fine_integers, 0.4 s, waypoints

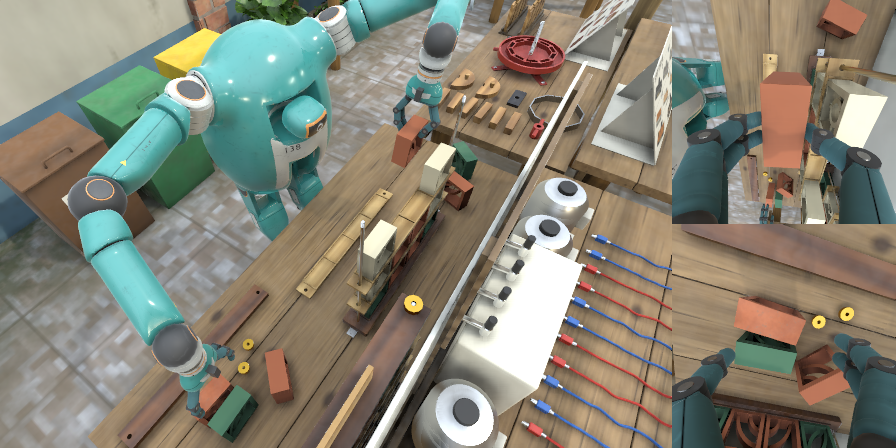R 464 -550 159, 0 1 -100, -51 86 1, 110, tips 0 -64 146, 12 63 147, -12 63 147. L 362 197 377, -6 -12 -99, 97 22 -8, 38, tips 0 28 145, 12 -28 146, -12 -28 146. Base. Camera 839 -498 1049, -46 40 -80, 68 73 -3
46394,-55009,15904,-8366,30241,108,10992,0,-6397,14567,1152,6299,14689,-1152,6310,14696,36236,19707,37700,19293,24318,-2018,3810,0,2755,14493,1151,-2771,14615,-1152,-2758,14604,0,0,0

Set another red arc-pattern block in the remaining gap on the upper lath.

45680,-57906,12906,-2779,31305,90,10997,0,-6383,14568,1152,6342,14677,-1151,6328,14694,41583,9695,36492,19473,24167,-2154,2359,0,568,13766,1152,-1009,14116,-1151,-994,14105,8,-21,1
